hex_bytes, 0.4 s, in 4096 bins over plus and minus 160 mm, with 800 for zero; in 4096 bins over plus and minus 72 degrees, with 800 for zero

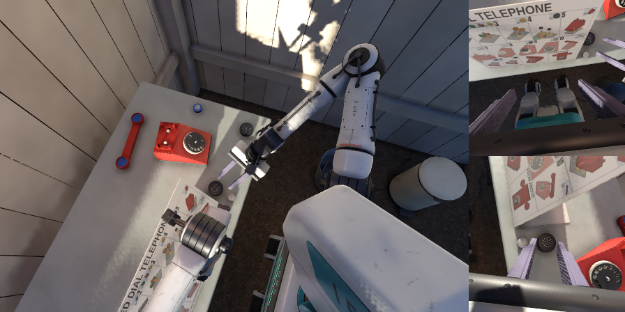R -38 947 272, -53 81 -24, -72 -29 63, 42. L -56 740 45, 0 100 0, 33 0 95, 128. Base. Camera 1058, -1 93 36, 100 1 0

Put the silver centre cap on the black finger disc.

84667B8C08A7801933ACA800800800800800800000800800800
